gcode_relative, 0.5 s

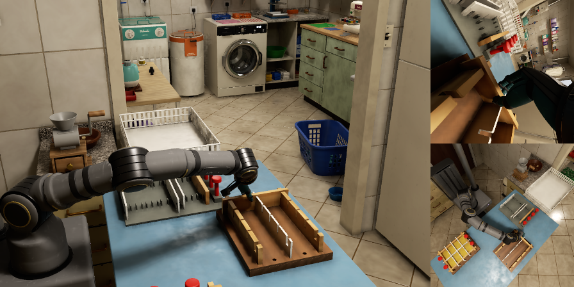R 643 103 73, 39 5 -92, 2 100 6, 8, tips 12 29 105, 20 49 106, 5 50 105. Base. Camera 190 -1015 752, 28 88 -39, 95 -31 -2

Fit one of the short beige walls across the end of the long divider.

G91 G1 X-0.6 Y-0.3 Z-2.7 A0.0 B0.0 C0.0 S11.7
M100 (thumb) -0.9 -9.5 2.1
M100 (index) 0.2 5.7 1.3
M100 (middle) 0.4 6.0 1.4
